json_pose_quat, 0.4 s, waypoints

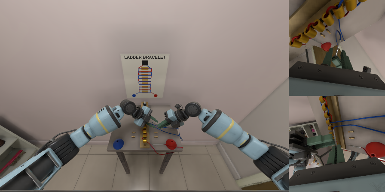R 458 -94 120, 0 70 -71, 0 -71 -70, 3. L 481 -61 111, -1 -71 -71, 70 -51 50, 26. Base. Head 0 40. Camera 138 0 620, 77 0 -64, 0 -100 0
{"right": {"position": [0.458, -0.094, 0.120], "rotation": [0.378, -0.926, 0.000, 0.000], "gripper": 0.003}, "left": {"position": [0.481, -0.061, 0.111], "rotation": [0.353, 0.854, 0.351, -0.150], "gripper": 0.026}, "base": [0.000, 0.000, 0.000], "head": [0.000, 0.699]}

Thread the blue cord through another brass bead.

{"right": {"position": [0.458, -0.092, 0.119], "rotation": [0.378, -0.926, -0.001, 0.000], "gripper": 0.000}, "left": {"position": [0.481, -0.067, 0.105]}}
